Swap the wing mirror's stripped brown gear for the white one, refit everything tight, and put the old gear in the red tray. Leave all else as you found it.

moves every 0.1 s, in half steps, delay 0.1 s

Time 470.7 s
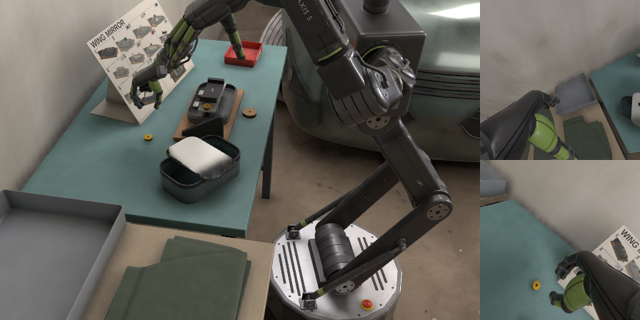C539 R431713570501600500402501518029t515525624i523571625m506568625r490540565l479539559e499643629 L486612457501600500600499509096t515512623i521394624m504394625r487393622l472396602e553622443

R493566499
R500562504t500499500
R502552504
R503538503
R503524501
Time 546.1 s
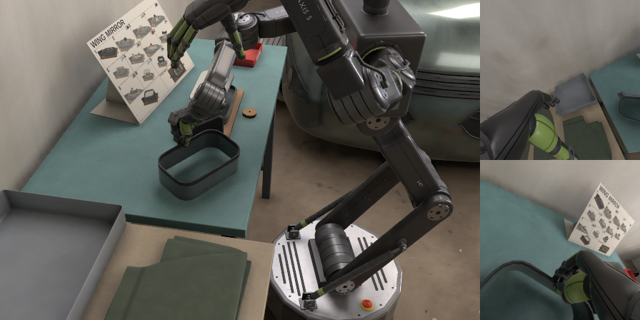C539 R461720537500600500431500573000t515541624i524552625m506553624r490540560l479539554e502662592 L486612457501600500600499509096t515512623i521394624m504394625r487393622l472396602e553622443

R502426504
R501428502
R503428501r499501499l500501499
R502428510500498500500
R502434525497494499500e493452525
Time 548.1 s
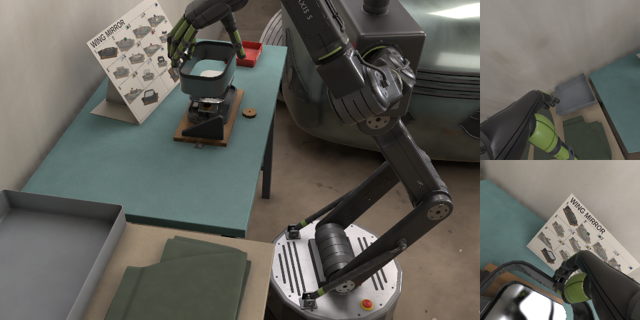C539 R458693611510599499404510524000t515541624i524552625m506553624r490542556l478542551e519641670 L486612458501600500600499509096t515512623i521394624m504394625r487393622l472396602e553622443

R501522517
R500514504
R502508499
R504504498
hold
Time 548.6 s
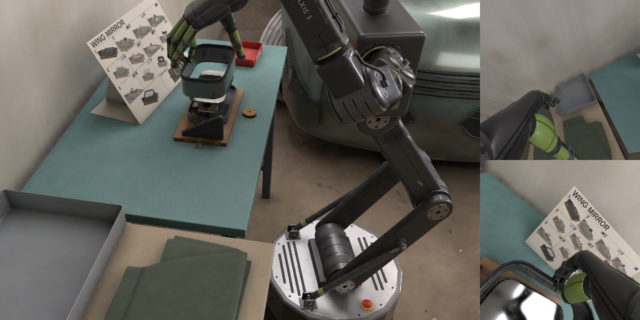C539 R458698614511599500403511522000t515541624i524552625m506553624r490542556l478542551e521644673 L486612457501600500600499509096t515512623i521394624m504394625r487393622l472396602e553622443

R503498501
Rm498479488r500501500
hold
hold
hold
R502498499
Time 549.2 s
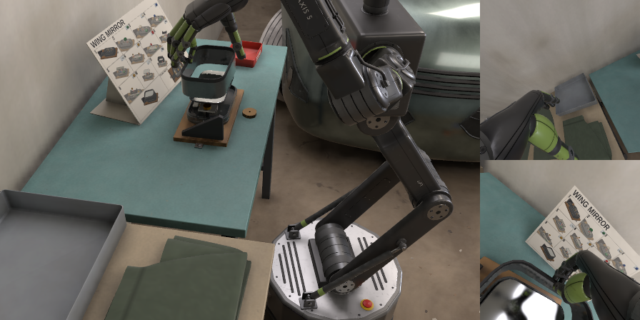C539 R458698614511599500403511522000t515541624i524552625m506553625r490543556l478542551e521644673 L486612458501600500600499509096t515512623i521394624m504394625r487393622l472396602e553622443

hold
hold
hold
R502512499499496494500
R502528499500494489500
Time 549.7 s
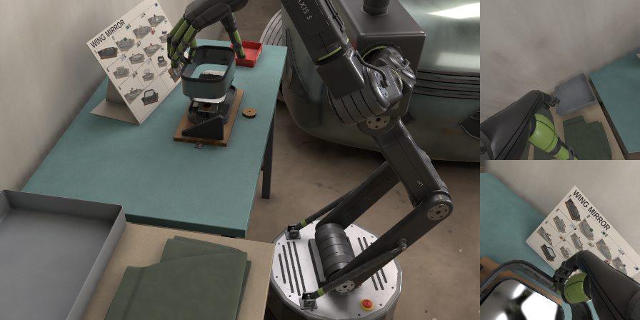C539 R458698614511599500403511522000t515541624i524552625m506553625r490543556l478542551e521644673 L486612458501600500600499509096t515512623i521394624m504394625r487393622l472396602e553622443

R502538499499496492500
R501542502
R503544501
R503542501
R503534501
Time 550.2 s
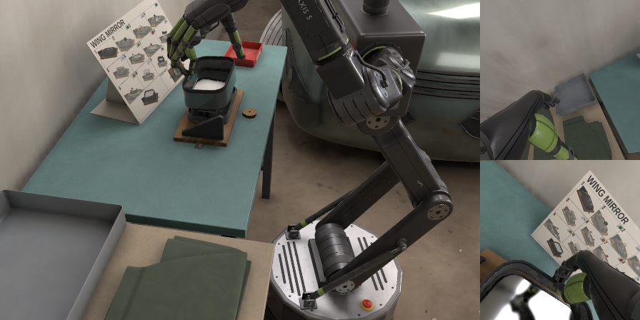C539 R458710614516599499403516519000t515541624i524552625m506553625r490543556l478542551e520649672 L486612458501600500600499509096t515512623i521394624m504394625r487393622l472396602e553622443

R503526501
R503512501
hold
hold
hold
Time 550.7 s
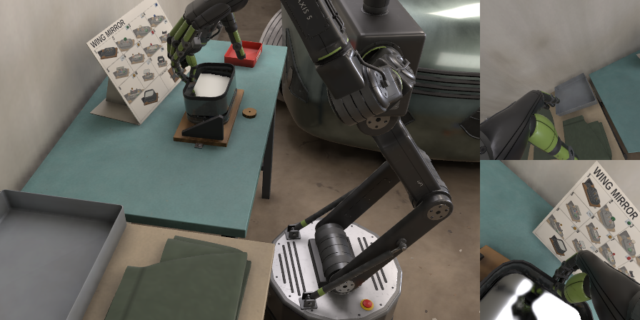C539 R458715614516599499403516519000t515541624i524552625m506553625r490543556l478542551e519651672 L486612458501600500600499509096t515512623i521394624m504394625r487393622l472396602e553622443

R501498502
R501500502501500497500
R503502501
R503502501
hold
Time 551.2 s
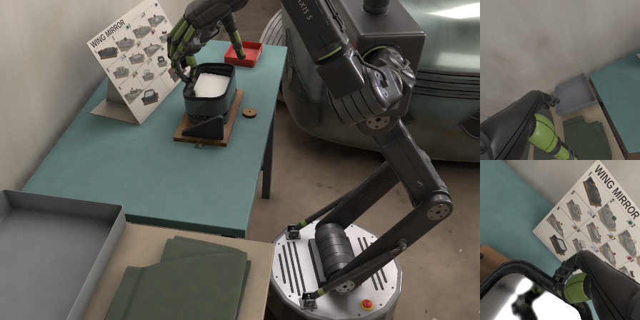C539 R458715614517599500403517519000t515541624i524552625m506553625r490543556l478542551e519651672 L486612458501600500600499509096t515512623i521394624m504394625r487393622l472396602e553622443

R503500501
R504500500
R506500499
R507500501
hold
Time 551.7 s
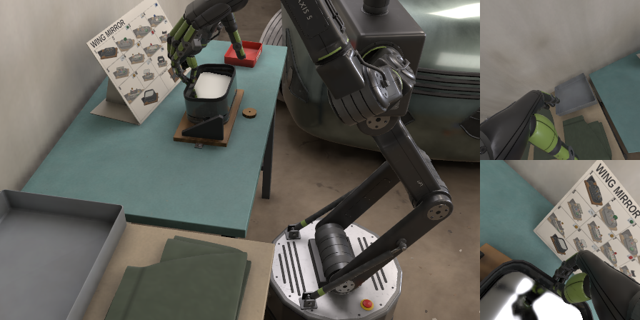C539 R459716614517599500403517519000t515541624i524552625m506553625r490543556l478542551e519652672 L486612458501600500600499509096t515512623i521394624m504394625r487393622l472396602e553622443

R506500499
R506500499
R507502501
R507502501500500500500
R507500501501500502500
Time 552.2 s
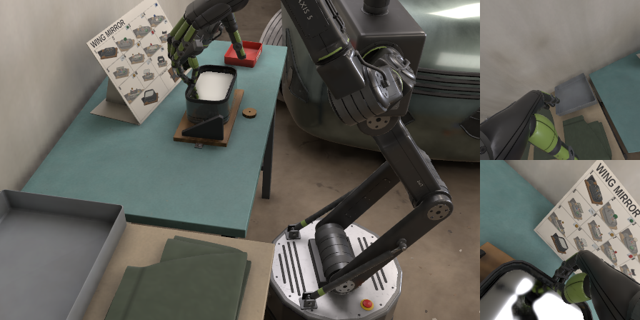C539 R460717614517599500403516519000t515540624i524552625m506553625r490543556l478542551e520652672 L486612457501600500600499509096t515512623i521394624m504394625r487393622l472396602e553622443

R507500501501500506500
R509500500501500508500t507544470i494478488m498479486
R509500500501500508500
R511502500501500506500
R511502500501500506500
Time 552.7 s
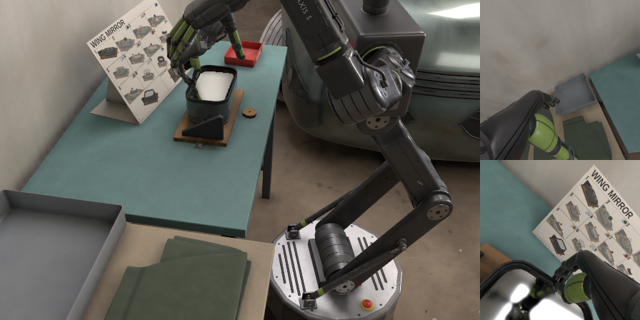C539 R460716614509600501402509519000t515541624i524552625m506553625r490543556l478542551e521652674 L486612458501600500600499509096t515512623i521394624m504394625r487393622l472396602e553622443

R510502502
hold
hold
R508502499
R507502497
R507504495
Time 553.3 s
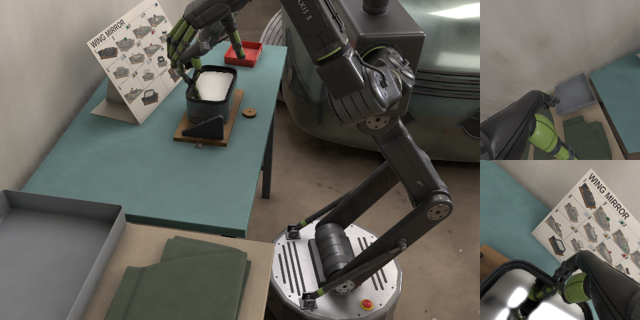C539 R460716614507600501402506520000t515541623i524553625m506553625r490543556l478542551e521652674 L486612458501600500600499509096t515512623i521394624m504394625r487393622l472396602e553622443

R508502499
R509502500
Rt507542472
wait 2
R507504501t503524489i497488495m499488494
Rt499500500i500499500m500499500
Rt500498500i500502500m500502500
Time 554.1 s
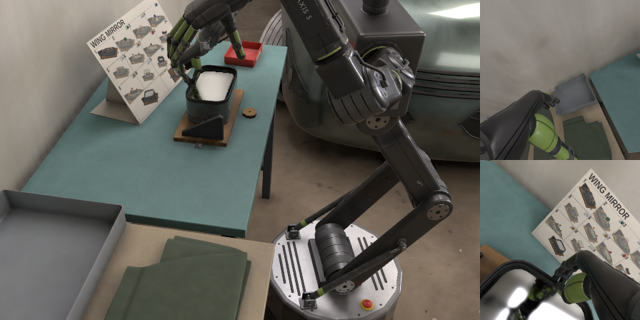C539 R460716614507600501402506520000t515541623i524553625m505554625r490543556l478542551e521653674 L486612458501600500600499509096t515512623i521394624m504394625r487393622l472396602e553622443

R507502501t500496500i500504500m501504500
R504500500t500489500i500510499m500510499r500499502l500499501
R504496500t500485501i500511499m500511499r500500504l500500503
Rt500483502i499509500r500499504l500499503
Ri499503501m501502501r500497504l501498506
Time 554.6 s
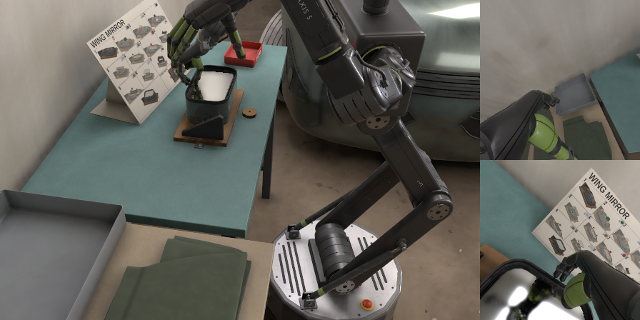C539 R461716614508600501402507520018t515532623i525565625m506565625r490542559l478541553e521652674 L486612458501600500600499509096t515512623i521394624m504394625r487393622l472396602e553622443

Rt500498501r500498504
Rt500503500r500498504l500500503
Ri500499500m500499500r500500502l500500502
Rt500504500r500500502
R501490502t500501500i500501500m500501500
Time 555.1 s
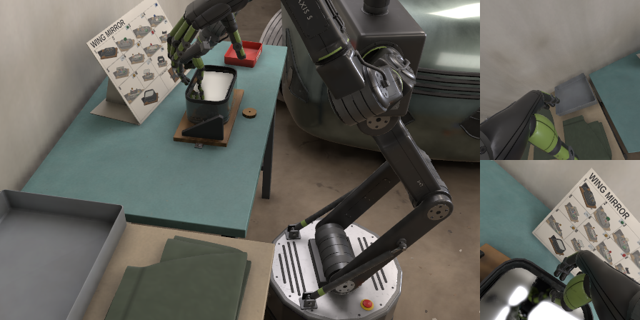C539 R461716614508600501402507520024t515527624i524566626m507565626r490540564l478540559e521652674 L486612457501600500600499509096t515512623i521394624m504394625r487393622l472396602e553622443

R501474502r500500502
R509462500501500502500
R520458500500500504500
R538468496500498504500t500492500i500508500m500508500
R555482495500498504500
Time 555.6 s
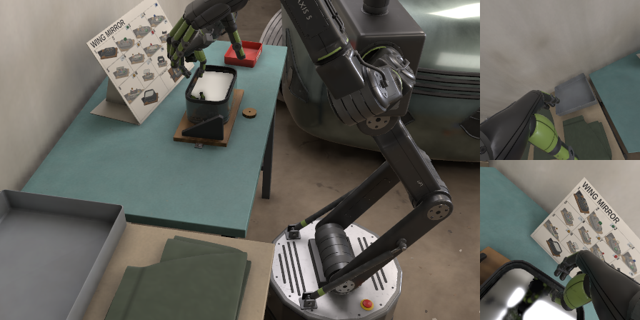C539 R463709613506600501402505519025t515527625i524567626m507567626r490540566l478539559e523650675 L486612457501600500600499509096t515512623i521394624m504394625r487393622l472396602e553622443

R560494498498498505500
R554498498498498505500
R543500498500498504500
R532498499
R519498498499500503500
